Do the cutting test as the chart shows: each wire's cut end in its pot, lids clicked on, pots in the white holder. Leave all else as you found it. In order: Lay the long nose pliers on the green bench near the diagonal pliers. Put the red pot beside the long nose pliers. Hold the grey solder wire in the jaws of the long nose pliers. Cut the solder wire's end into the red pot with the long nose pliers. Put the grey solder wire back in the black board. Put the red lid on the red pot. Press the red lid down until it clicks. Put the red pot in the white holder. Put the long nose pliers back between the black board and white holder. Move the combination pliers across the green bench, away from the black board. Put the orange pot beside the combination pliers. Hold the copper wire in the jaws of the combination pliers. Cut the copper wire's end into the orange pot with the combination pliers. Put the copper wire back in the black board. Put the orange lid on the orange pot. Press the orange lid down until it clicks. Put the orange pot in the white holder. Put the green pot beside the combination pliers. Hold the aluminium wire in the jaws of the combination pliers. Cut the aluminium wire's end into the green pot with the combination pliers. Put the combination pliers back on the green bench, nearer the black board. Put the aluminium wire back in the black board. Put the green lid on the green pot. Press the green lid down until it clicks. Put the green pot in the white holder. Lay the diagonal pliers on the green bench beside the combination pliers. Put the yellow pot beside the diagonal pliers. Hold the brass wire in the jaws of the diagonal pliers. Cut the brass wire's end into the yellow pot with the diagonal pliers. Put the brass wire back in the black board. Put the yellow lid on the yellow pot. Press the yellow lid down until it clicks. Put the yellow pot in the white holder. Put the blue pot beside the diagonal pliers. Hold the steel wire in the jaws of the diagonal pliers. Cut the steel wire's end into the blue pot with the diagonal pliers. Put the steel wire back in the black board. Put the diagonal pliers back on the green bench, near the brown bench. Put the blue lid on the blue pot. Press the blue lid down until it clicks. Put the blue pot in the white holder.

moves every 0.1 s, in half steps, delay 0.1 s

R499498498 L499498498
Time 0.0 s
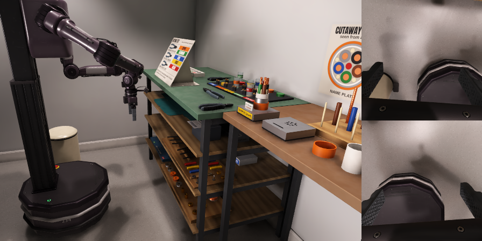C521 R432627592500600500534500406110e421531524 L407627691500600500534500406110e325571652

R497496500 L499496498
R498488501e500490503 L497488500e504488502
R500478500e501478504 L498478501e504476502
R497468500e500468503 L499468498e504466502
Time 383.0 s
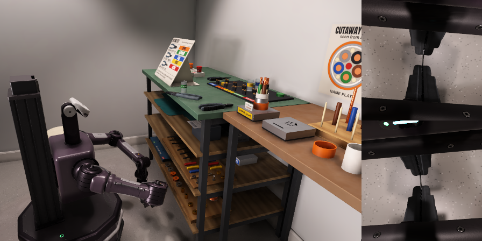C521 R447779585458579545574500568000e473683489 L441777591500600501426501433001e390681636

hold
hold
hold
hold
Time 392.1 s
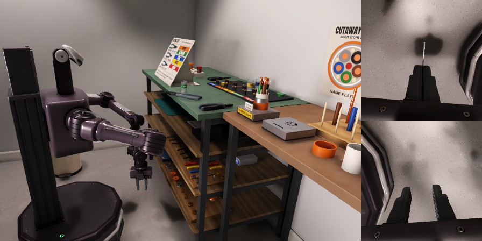C521 R451710536501600500600499500031e474609473 L432710604500600500446500416001e378616646

R497462500e500462503 L498462501e502462499
R499462498e500462500 L500460500e502462499
R500460500e500462500 L500460500e502462499
R500456500e501460502 L499456498e502460499
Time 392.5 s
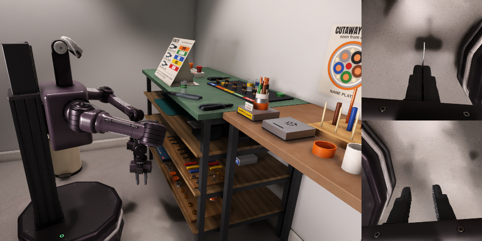C521 R451701536501600500600499500031e474600473 L432701604500600500446500416001e378607646

R499460498e500462503 L499460498e502462499
R499462498e500462503 L500462500e502462499
R498458501e501460502 L500460500e502460499
R498458501e500460503 L498458501e502460499
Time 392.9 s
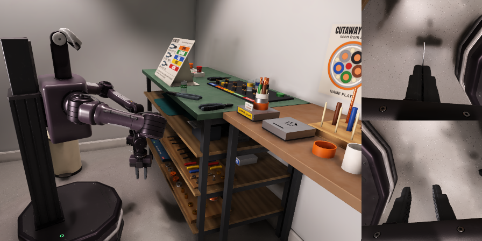C521 R451692536501600500600499500031e474592473 L432692604500600500446500416001e378598646

R500456500e501458502 L497456500e502458499
R499460498e500460500 L499460498e502460499
R499462498e500462503 L500462500e503462497
R500466500e500464503 L500464500e502464499
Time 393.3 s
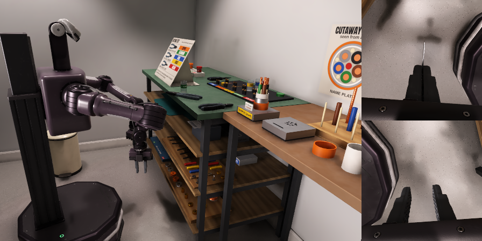C521 R451683536501600500600499500031e474582473 L432683604500600500446500416001e378589646

R498470501e500466503 L497470500e503466497
R497476500e500474503 L497476500e503474497
R497482500e500484503 L499482498e502484499
R499488498e500492500 L499488498
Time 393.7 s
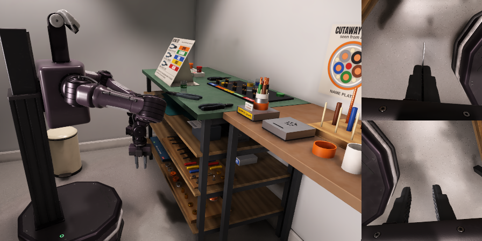C521 R451677536501600500600499500031e474575474 L432677604500600500446500416001e378581646

R500494500
L498498501
hold
hold
hold
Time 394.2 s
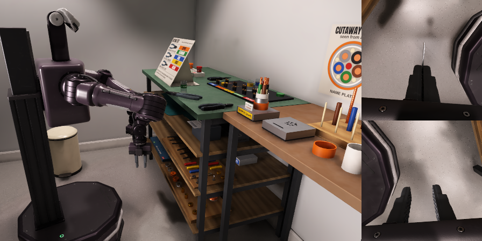C521 R451676536501600500600499500031e474574474 L432676604500600500446500416001e378581646

R497496500 L499496498
R497490500e501492502 L499490498e502492499
R500484500e501484502 L500484500e502484499
R500478500e501478502 L500478500e502480499
R499472498e501474502 L497472500e502474499
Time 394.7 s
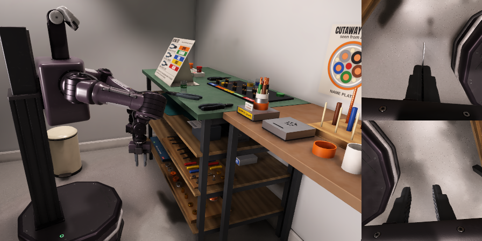C521 R451673536501600500600499500031e474572474 L432673604500600500446500416001e378579646

R497466500e500468500 L497466500e502468499
R500460500e500462503 L500460500e502462499
R500456500e501458502 L500454500e502460499
R497450500e500458500 L499450498e500458500
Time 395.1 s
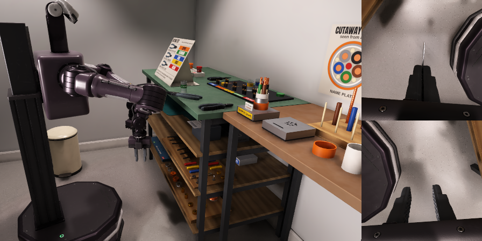C521 R451665536501600500600499500031e474565474 L432665604500600500446500416001e378572646

R497446500e500456500 L497448500e500454500
R499452498e500454500 L498452501e502454499
R500456500e501456502 L500454500e502456499
R500454500e501456502 L499454498e502458499
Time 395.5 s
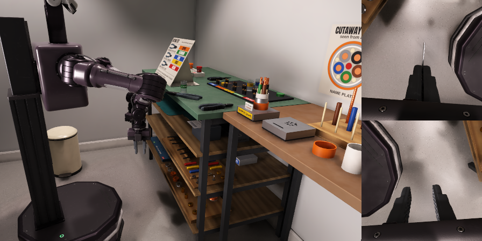C521 R451655536500600500600500500031e474555473 L432654604500600500446500416001e377562646

R499456498e501458502 L499456498e502458499
R499458498e501458502 L500458500e502458499
R500456500e501458502 L500456500e502458499
R500458500e500460503 L497458500e502460499
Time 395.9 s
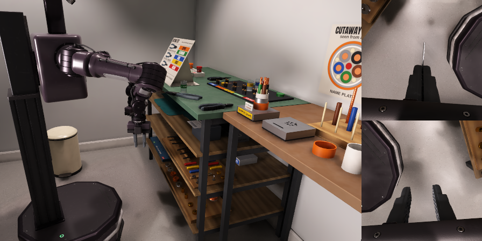C521 R451645536500600500600500500031e474545473 L432645604500600500446500416001e378552646

R499458498e501460502 L497458500e502460499
R497460500e501462502 L497460500e502462499
R497460500e500462503 L500460500e502462499
R499460498e500460503 L499460498e503460497
